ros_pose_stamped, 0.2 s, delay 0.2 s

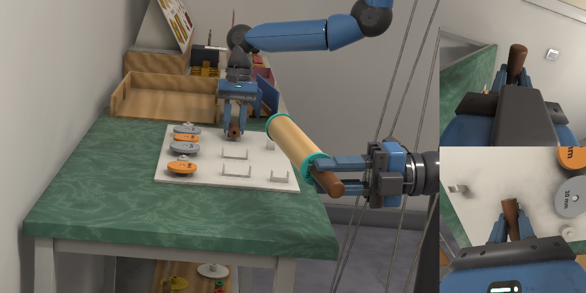R 302 -392 34, 9 15 -98, 87 -49 0, 27. L 537 254 140, 90 -43 -8, 11 4 99, 27. Base. Camera 1241 1092 476, -50 -82 -27, -86 50 9
right_pose: {position: {x: 0.3023, y: -0.3915, z: 0.0338}, orientation: {x: -0.861, y: -0.501, z: -0.077, w: 0.045}}
right_gripper: {position: 0.0265}
left_pose: {position: {x: 0.5373, y: 0.2539, z: 0.1400}, orientation: {x: 0.605, y: 0.419, z: 0.333, w: 0.589}}
left_gripper: {position: 0.0273}
base: {forward: 0.0000, left: 0.0000, turn_left: 0.000}

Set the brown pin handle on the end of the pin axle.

right_pose: {position: {x: 0.3104, y: -0.3696, z: 0.0623}, orientation: {x: -0.856, y: -0.508, z: -0.086, w: 0.027}}
right_gripper: {position: 0.0000}
left_pose: {position: {x: 0.5370, y: 0.2537, z: 0.1411}, orientation: {x: 0.602, y: 0.422, z: 0.330, w: 0.592}}
left_gripper: {position: 0.0000}
base: {forward: -0.0001, left: -0.0002, turn_left: 0.000}
